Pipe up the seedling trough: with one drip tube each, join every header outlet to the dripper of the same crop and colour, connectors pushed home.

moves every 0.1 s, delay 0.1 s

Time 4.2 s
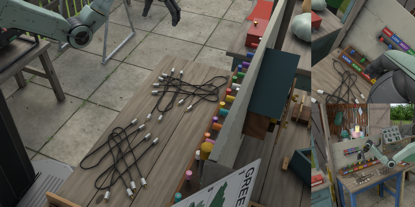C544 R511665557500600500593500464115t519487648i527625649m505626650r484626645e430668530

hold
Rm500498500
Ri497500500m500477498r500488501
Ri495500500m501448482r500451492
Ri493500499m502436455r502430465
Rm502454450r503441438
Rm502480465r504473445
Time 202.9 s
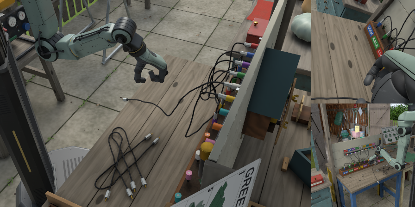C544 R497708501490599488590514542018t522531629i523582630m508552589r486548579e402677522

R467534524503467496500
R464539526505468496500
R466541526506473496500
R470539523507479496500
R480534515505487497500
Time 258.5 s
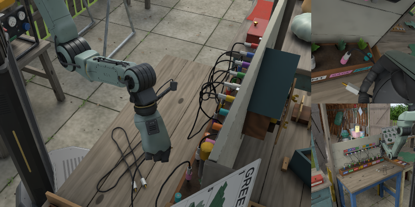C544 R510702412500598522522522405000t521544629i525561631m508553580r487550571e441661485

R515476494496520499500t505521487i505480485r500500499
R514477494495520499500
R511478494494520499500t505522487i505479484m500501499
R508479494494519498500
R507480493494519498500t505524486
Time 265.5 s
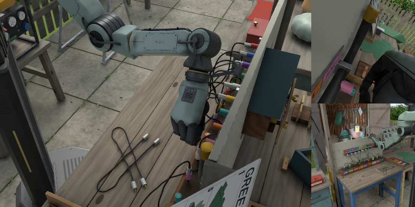C544 R533675399515599493449501414000t521549627i526560631m508552582r487550573e468638478

R503502501t503513493i502487490
R501500502t503508496i502491493m500500496r500501497
Rt502503498i501496496
Rt502498500i501501499r500501497
Rt501497501i500502500m500501498r500501497
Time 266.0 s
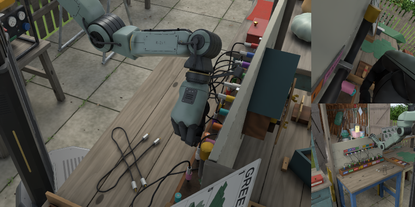C544 R534675399515599493449501414000t521548626i525561630m508552578r487551569e468638478

Rm500501500r499500500
Ri500500499m500500502r500499503
Rt501503499i501496498m500500504r500499504
Rt503514492i504486490r500499503
R498500501t503518490i504483488
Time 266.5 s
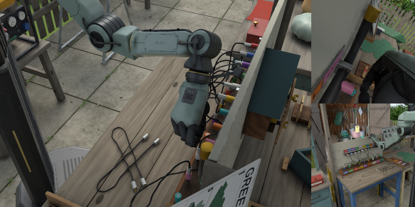C544 R534675399515599493449501414000t522547627i526562630m508553580r486550571e468638478

R494503504498497501500t502509494i503493493m500500502r500499502
R489506509495494503500t501493502i500510500m500500503r500499505
R483510514493492504500t500482503i498521502m500497506r500499507
R477514517491490504500t499480505i498521503m500498505
R474519520490488505500t499488501m500500506
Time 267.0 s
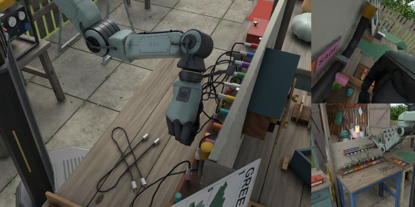C544 R528679403511598486458492410007t522537628i524575630m508551585r486549578e458651487

R474523521489487506500i500504500
R475527520489486506500t501501499i500499500
R478531518489486506500
R482535516488487506500
R485537512488487506500t500501500
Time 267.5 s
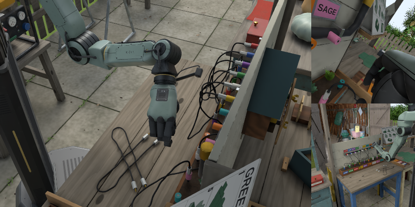C544 R515693413507595468484469406017t522531628i524582631m508552590r486549579e436668503

R488538507489486506500
R492539501489486506500i500499500
R497539494489487505500t500501501i499499500
R501537490489487505500
R502530490491489504500t500501500
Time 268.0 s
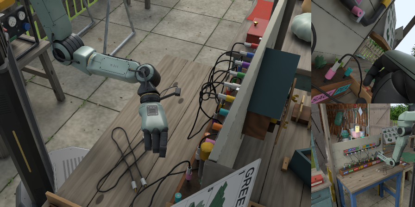C544 R510713413507586450512450415015t522532629i523581631m508552590r486549579e423673510

R502521492494492503500
R501511496497496501500
hold
R500500499
hold
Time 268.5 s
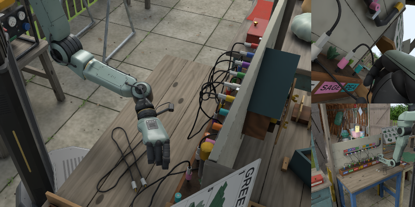C544 R511721410509582444522444420014t522533629i523581631m508552590r486549579e423673509

Rt500501500i500498500
R501505496t500499500i500499500
R501510493t500505498i501494497m500500498r500500499
R501511492t500501500i500498500m500501500r500500501
R501511491t500501500i500498500
R501512491t501507498i501493498m500500498r500500498
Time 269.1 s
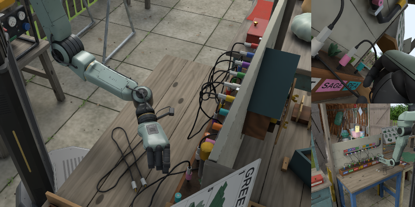C544 R512725407509582444522444420010t522535628i523577630m508552589r486549579e426672506

R501512492t500500501i500500501m500500501r501500500
R501511492t500499501i500502501m500500501
R501511492
R501506495
R500502499
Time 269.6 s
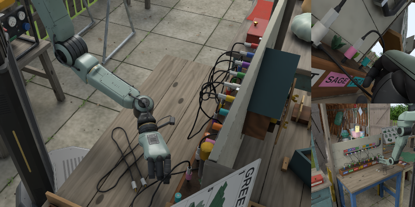C544 R512732402509582444522444420010t523535629i524577631m508553590r487549580e430671503

hold
hold
hold
Rt500502500i500498500
Rt500505500i500495500
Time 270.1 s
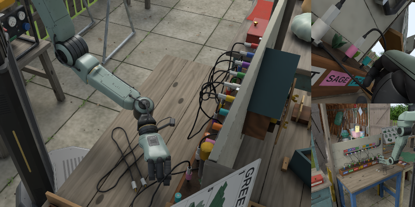C544 R512732402509582444522444420010t523536629i524577631m508553590r487549580e430671503

Ri500495500
Ri501495500
Ri501495500
Rt500501500i501495500
Rt499502500i500495500
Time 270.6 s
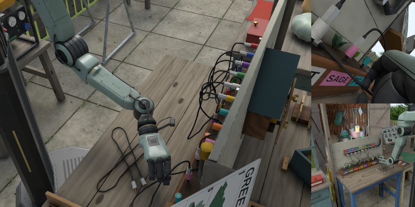C544 R512732403509582444522444420001t523540629i525569631m508553590r487549580e430671503

Rt499504500i500495500
Rt500504500i500495500
Rt500505500
Rt500505500
Rt500504500
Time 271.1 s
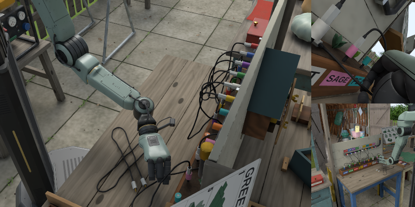C544 R512732403509582444522444420000t522546629i525563631m508553590r487549580e430671503

Rt500505499i500498499
Rt501505499i501496498
hold
Rt501505500
Rt500505500
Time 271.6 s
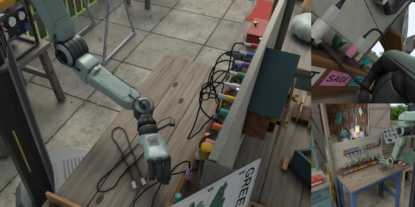C544 R512732402509582444522444420000t522549629i525563631m508553590r487549580e430671503

Rt500501499i500498499
Rt502512492i502488492m500500497r499500498
Rt505523484i505478484m500499496r499500496
Rt506529478i506473477
Ri505474479m500500496r500500496
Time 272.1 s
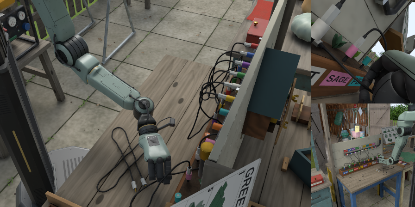C544 R512732402509582444522444420000t521551629i526562630m508552586r486549576e430671503

Rm500500496r500500497
Rm500500496r500500497
R498497501501499501500m500500496r500501497
R496492502502498502500m500500496r500501497
R493486504504496502500m500500496r500501497
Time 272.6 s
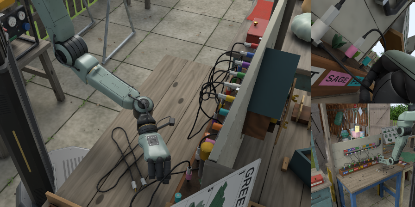C544 R511730403508584446524445420000t521551629i526562630m508552580r486550571e428671504

R491482505506495503500m500500497r500501497
R489479505506494503500m500501497
R489476505507493503500r500501498
R489476506507493504500m500502499r500501499
R489476506507493505500r500501499
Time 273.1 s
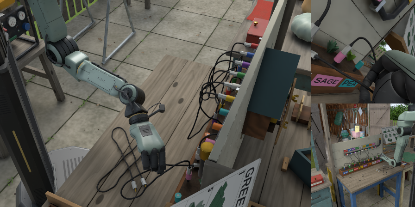C544 R506719407509590457537457417000t521551629i526562630m508554576r486551568e418674508

R487476507508493505500
R486477508508493504500
R485479510508492504500
R484482511508492504500
R486486510506494504500
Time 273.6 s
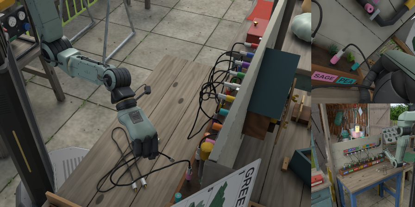C544 R498707412507596472552473419000t521551629i526562630m508554576r486552567e414675510

R489491507504497503500
R494496503503498502500
R498499501
hold
hold
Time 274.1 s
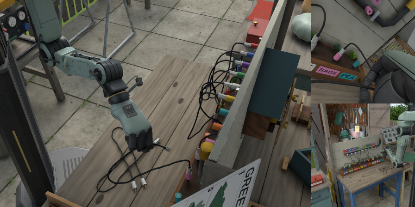C544 R495704414505597476555478420000t521551629i526562630m508554576r486552567e413675510

hold
hold
hold
hold
hold
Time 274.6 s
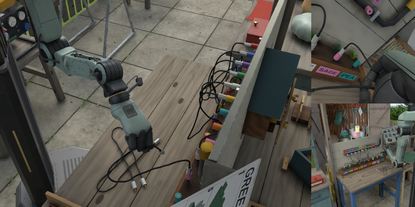C544 R495704414505597477555478420000t521551629i526562630m508554576r486552567e413675510

hold
hold
hold
hold
hold
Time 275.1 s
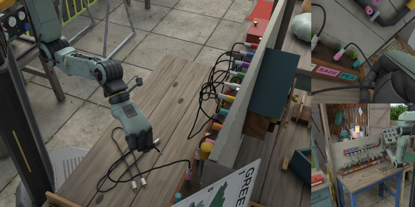C544 R495704414505597476555478420000t521551629i526562630m508554576r486552567e413675510

hold
hold
hold
hold
hold
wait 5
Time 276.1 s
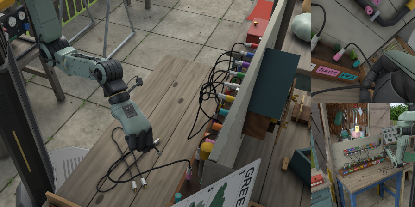C544 R495704414505597476555478420000t521551629i526562630m508554576r486552567e413675510

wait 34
R500507501502498500500
R500515501504496499500
R499523501505493499500
R499528501507491499500
R499531501508490499500
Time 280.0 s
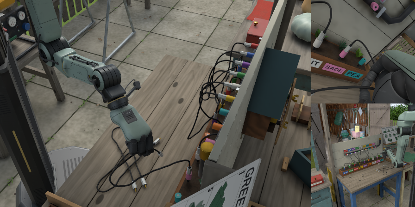C544 R495712415507598483562483423000t521551629i526562630m508554576r486552567e412675509

R499533499508490499500
R500534497509490499500
R500533495509490499500
R500532493509490499500
R500531493508490499500
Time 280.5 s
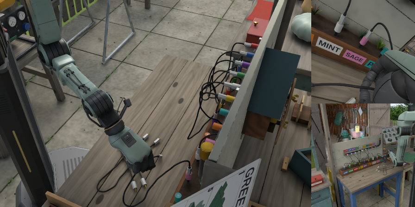C544 R495731415510599502576494435000t521551629i526562630m508554576r486552567e416673499

R500524494506492499500
R499516496504495499500
R500507499
R500501500
hold
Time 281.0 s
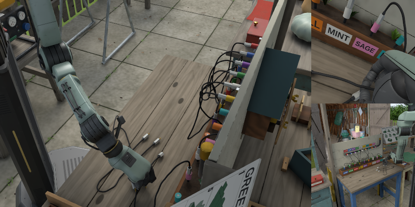C544 R495741413511599511582498443000t521551629i526562630m508554576r486552567e418671493

hold
hold
hold
hold
hold
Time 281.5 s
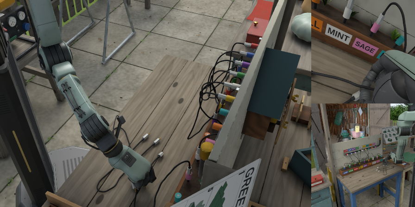C544 R495741413511599511582498443000t521551629i526562630m508554576r486552567e418671493

hold
hold
hold
hold
hold
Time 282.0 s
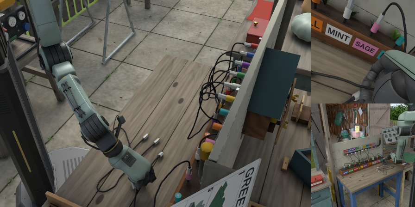C544 R495740413511599511582498443000t521551629i526562630m508554576r486552567e418671493

hold
hold
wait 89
Rt507527479
Rt505517488i504484487m500499503r500499503
Rt503496497i500505497m500498509r500499506
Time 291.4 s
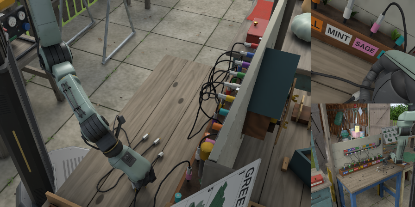C544 R495740413511599511582498443000t520551629i525562630m508554577r486551568e418671493

Rt502481500i497520500m500499507r501496509
Rt502478502i497523501m500499510r500497508
Ri497521502m500500508r500499506
Rt500493500i499507500m500500505
Ri500499500
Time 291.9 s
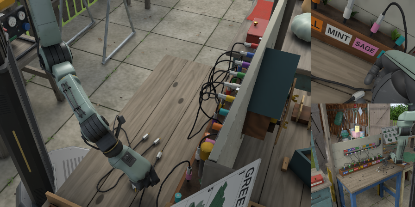C544 R495740413511599511582498443022t523529629i522587630m508552590r486548579e418671493

Rr500500501
hold
hold
hold
hold
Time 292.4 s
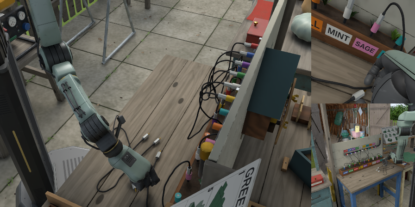C544 R495740413511599511582498443020t522529628i523584630m508553590r486548580e418671493

hold
R500499501
R502496504501499500500
R505491509502499499500
R509487515503498498500
R513486521503497498500
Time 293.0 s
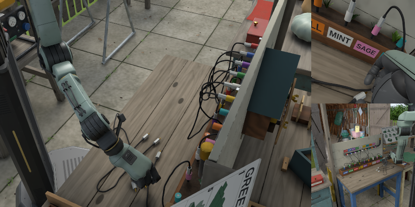C544 R496738415512598513583498444020t522529628i523584630m508553590r486548580e418671494

R517490527504497498500
R518496531504497498500
R514502534505497497500
R509506533505497497500
R504507528504497498500
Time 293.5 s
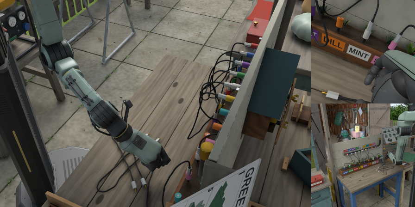C544 R505735432515597521586498448020t522529628i523584630m508553590r486548580e417673501

R502505520502498498500
R500503510
R500501503
R500500500501500500500
hold
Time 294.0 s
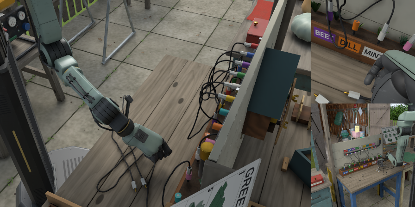C544 R505737440516596524587498450020t522529628i523584630m508553590r486548580e415674504

R500501499500499500500t500501500i500499500
R502506498500496500500t500504500i501495500
R504510497500493500500
R504512496500491500500t500504500i501495500
R504513496500491500500i500495500
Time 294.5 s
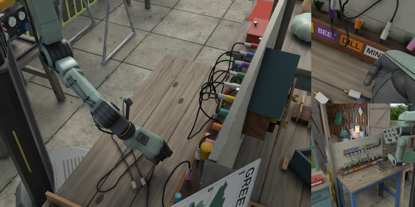C544 R506740439514596526590498457015t523532628i523579630m508553590r486548580e418673499

R503512498500493500500
R502510499500496500500t499502500i500496500
R500509500t500503500i501495500
R500508500t500503500
R500506500t500503500i500495500
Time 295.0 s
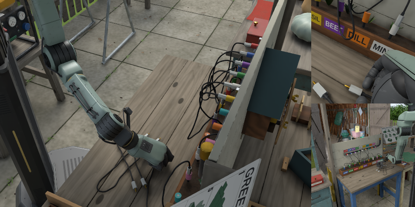C544 R507746438512596527594498465007t522536628i524572630m508552590r486548580e421671495

Rt500503500i500495500
Rt500503500
Rt500503500i501495500
Rt499504500i500498500
Rt500503499i501496498m500500499r500500499
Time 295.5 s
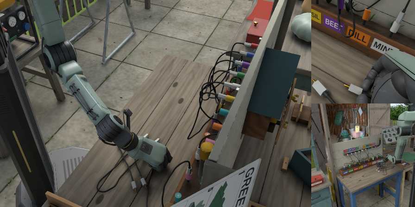C544 R507747438512596527594498465000t523540628i525566631m508552590r486548580e421671495

Rt500504499i501496498m500500498r500500498
Rt501504498i501495498m500500497r500500497
Rt500505498m500500497
Rt501506498i501495498m500500497r500501498
R500498501i501494497r500501498
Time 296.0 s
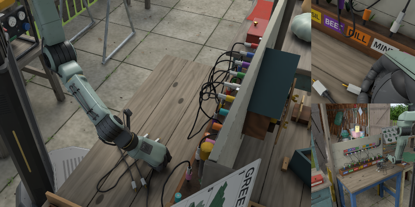C544 R507747438512596527594498465000t523542628i525564630m508553587r486548577e421671495

R500495501t501507497i501493497m500500498
R500489500t501508496i501492496m500500498r500500498
R500486500t500509496m500500497r500500497
R500490500t501510496i502492496m500500497r500501497
Ri502491495m500500497r500501497
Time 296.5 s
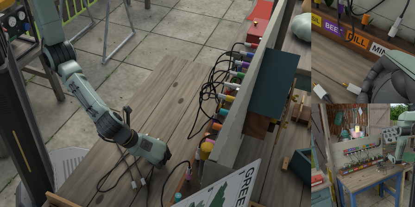C544 R507743438512596527594498465000t522543628i525563630m508553583r486549573e420671496

Rt501510495i501491495m500500497
Rt501511495i501490494r500500498
Rm500501498
Rt502512495i502489494r500501499
hold
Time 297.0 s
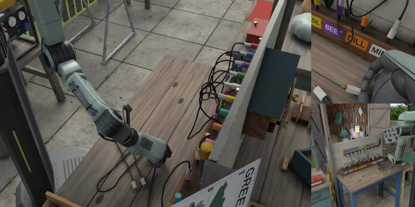C544 R508742438512596527594498465000t522544628i529563630m508553579r486550570e421671496

Rt502512494i500488493m500500498r500501499
Rt502510495i501489494m500500499
hold
R500498500t503512494i502488493
R500492499t502510496i497492495
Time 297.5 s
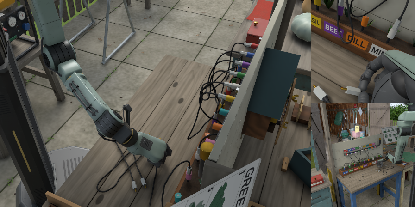C544 R508742438512596527594498465000t522544628i531561631m508554577r486551569e420671496

R499486498500501501500t502507497i497494496m500500501r500499501
R498484497501502502500t503504499i500495497m500499503r500499503
R498485495501504503500m500499505r500498504
R496486490501508505500
R494486487502510508500t503505498m500500503r500499503
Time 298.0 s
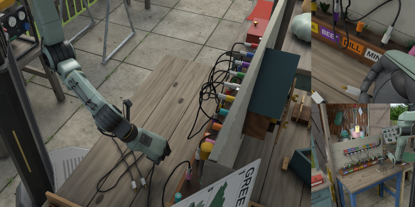C544 R506735436510596527592502460000t520544629i525563631m508553581r486550572e420671496

R494485485502512509500m500500502
R494482484501513509500m500500502r500500502
R494480483501514510500
R495478483501515510500m500500502
R498475484500516509500r500500501
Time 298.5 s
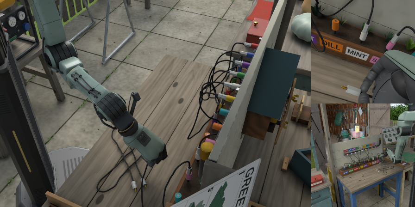C544 R503725427500596529577518439000t520544629i525563631m508552584r486549575e424669493

R500474485499516509500
R502473486499516508500
R504474487499517507500
R507476488499517506500
R509478489498518504500
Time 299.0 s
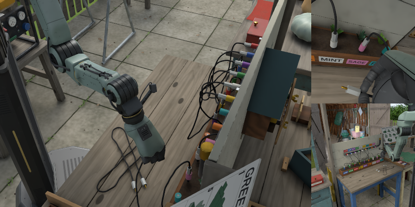C544 R503711419496596529550527418000t520544629i525563631m509552585r486549576e432666488

R511479490497518503500
R512479492497518502500
R513480493497518502500
R514481493497518501500
R513481493496518500500
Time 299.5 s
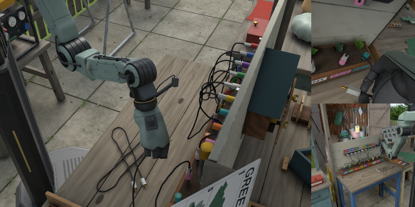C544 R510699414501597525517524404000t520544629i525563631m509552585r486549576e441661485

R512481493495518500500
R512481493495518499500
R511482493495518499500
R510482493494517499500
R509483493493517498500
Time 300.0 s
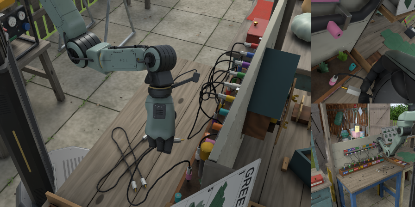C544 R517689409510599514483515403000t520544629i525563631m509552585r486549576e450655483

R509484494493516498500
R509484494493515498500
R509486494494513498500
R509488494495511498500
R509491495496508499500
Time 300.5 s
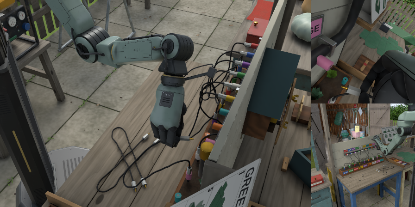C544 R522680405516599498456505410000t520544629i525563631m509552585r486549576e457650483

R510493495497505499500
R510496495498503499500
R508497496499502500500
R505498498499501500500
hold
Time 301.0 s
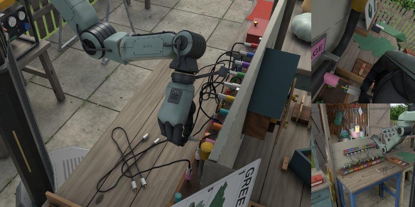C544 R527678402517598492449502414000t520544629i525563631m509552585r486549576e461646481

hold
hold
hold
hold
R500500498
R500500497
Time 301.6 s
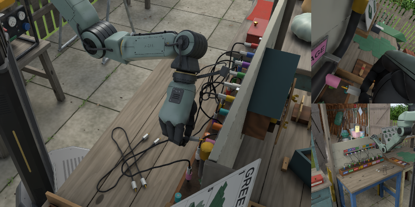C544 R527678402517598492449501414000t520544629i525563631m509552585r486549576e461646481

R500500497
hold
hold
hold
hold
